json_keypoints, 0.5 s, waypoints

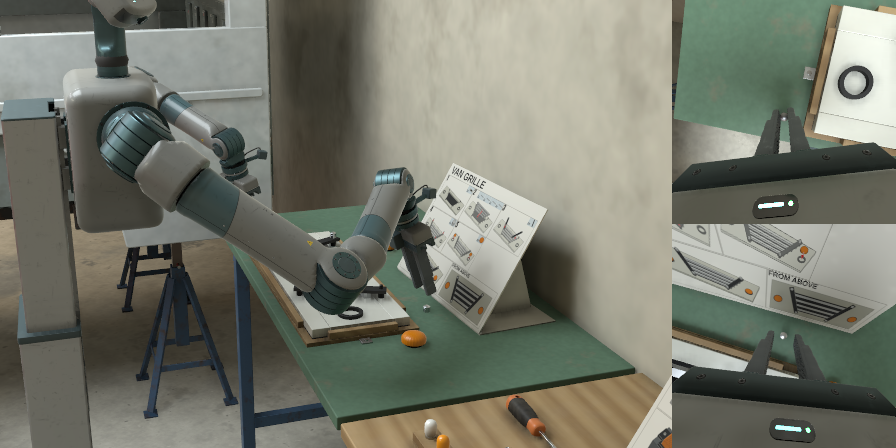R 687 -139 53, 32 5 -95, 18 -98 0, 37. L 423 443 28, 25 8 -97, 33 -94 0, 15. Base. Camera -61 -1851 816, 29 90 -32, 95 -30 -1
{"right": {"points": [648.4, -145.5, 166.8, 681.6, -110.9, 53.1, 691.7, -167.0, 53.3]}, "left": {"points": [394.0, 433.0, 144.0, 429.1, 426.7, 28.1, 417.8, 459.4, 28.1]}, "base": [0.0, 0.0, 0.000]}

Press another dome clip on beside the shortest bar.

{"right": {"points": [647.5, -145.7, 166.8, 680.8, -111.2, 53.2, 690.9, -167.3, 53.4]}, "left": {"points": [422.6, 364.5, 211.1, 455.2, 354.8, 95.3, 451.8, 381.2, 95.2]}}
